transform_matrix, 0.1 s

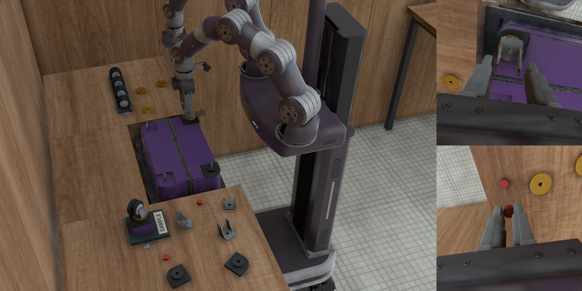R 296 -488 113, 1 -2 -100, 100 1 1, 16. L 326 -196 101, 0 -1 -100, -2 100 -1, 49. Base. Camera 643 1355 1273, -20 -72 -66, -96 28 -1
right matrix: -0.006 1.000 0.006 0.296 1.000 0.006 -0.018 -0.488 -0.018 0.006 -1.000 0.113; gripper: 0.016
left matrix: -1.000 -0.020 0.002 0.326 -0.020 1.000 -0.011 -0.196 -0.001 -0.011 -1.000 0.101; gripper: 0.049
base: 0.000 0.000 0.000

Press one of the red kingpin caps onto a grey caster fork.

right matrix: -0.007 1.000 0.005 0.299 1.000 0.007 -0.007 -0.432 -0.007 0.004 -1.000 0.122; gripper: 0.000
left matrix: -0.997 -0.081 0.002 0.326 -0.081 0.997 -0.010 -0.180 -0.001 -0.010 -1.000 0.116
